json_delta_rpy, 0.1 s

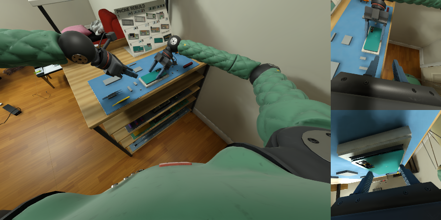R 715 -88 44, -31 70 -64, -91 -41 0, 74. L 580 29 174, 27 -61 -74, -91 -41 0, 38. Base. Camera 131 -17 504, 54 -13 -83, -24 -97 0

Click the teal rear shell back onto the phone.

{"right": {"grip": 0.81}}
